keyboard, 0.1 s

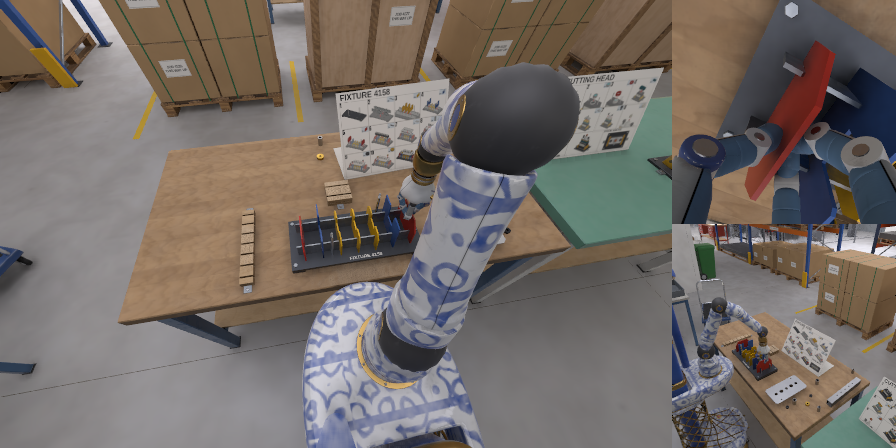R 219 603 440, 1 100 0, -99 1 -15, 0, tips 0 -9 146, 6 5 144, -4 5 145. Base. Camera 714, 0 83 55, 100 0 0

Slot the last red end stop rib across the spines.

> f2 w1 z30
